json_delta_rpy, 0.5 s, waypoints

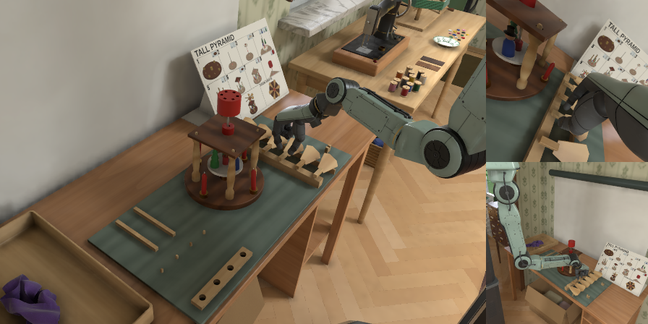R 559 -115 74, 0 3 -100, 100 4 0, 8, tips 19 37 149, 21 76 150, 8 52 90, -13 49 80. Base. Camera 30 777 821, 48 -62 -62, -75 -66 8

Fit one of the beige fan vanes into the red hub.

{"arm": {"position": {"x": 0.8, "y": -0.6, "z": -21.4}, "rotation": {"roll": 0.3, "pitch": -0.1, "yaw": -0.4}, "grip": 0.00, "thumb": {"thumb_x": 0.4, "thumb_y": 5.6, "thumb_z": -0.3}, "index": {"index_x": 1.0, "index_y": -7.6, "index_z": -0.3}, "middle": {"middle_x": -0.3, "middle_y": 0.0, "middle_z": 0.4}, "ring": {"ring_x": 0.0, "ring_y": -0.6, "ring_z": 0.2}}, "base": {"forward": 0.1, "left": 0.0, "turn_left": 0.0}}
